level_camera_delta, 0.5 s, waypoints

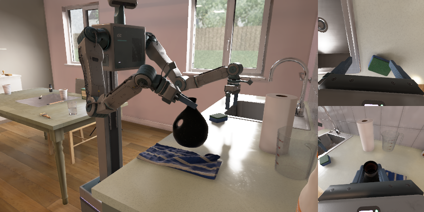R 131 206 794, 87 50 2, 2 1 -100, 36. L 423 317 1194, 0 100 0, -63 0 -78, 110. Camera 409, 0 26 97, 100 -1 0

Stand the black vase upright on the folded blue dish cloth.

R420515451499500500464 L499499501500500500500
